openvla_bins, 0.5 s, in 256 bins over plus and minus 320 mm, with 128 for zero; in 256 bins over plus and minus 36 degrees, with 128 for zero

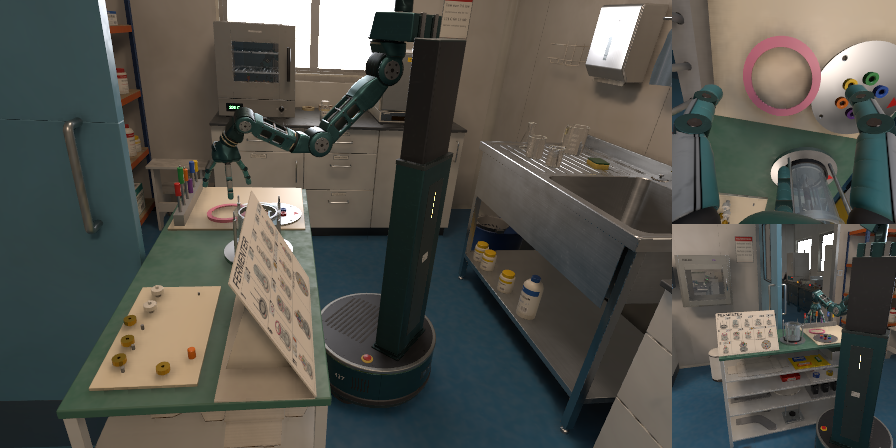R -370 -129 1457, -5 90 43, 98 13 -17, 148, tips 0 -85 153, 73 42 153, -74 42 153. Base. Camera 655, 5 -90 -43

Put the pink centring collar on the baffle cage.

126 132 135 128 125 127 255 128 128 128 128 128 128 128 128 128 128 128 128
